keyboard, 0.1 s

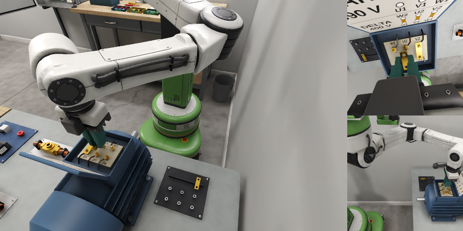R -195 378 282, 0 100 0, -95 0 31, 14. Base. Camera 664, 0 71 70, 100 0 0

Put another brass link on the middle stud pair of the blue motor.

> f5 x14
